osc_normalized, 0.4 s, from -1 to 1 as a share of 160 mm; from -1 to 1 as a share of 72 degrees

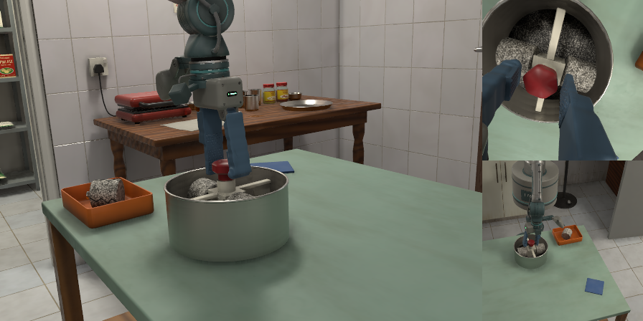R 653 125 895, 1 -1 -100, -44 90 -1, 57. Camera 577 -661 1101, 14 96 -24, 99 -16 -5

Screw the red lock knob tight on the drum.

[-0.079, -0.113, 0.000, -0.003, 0.002, 0.675, -0.27]
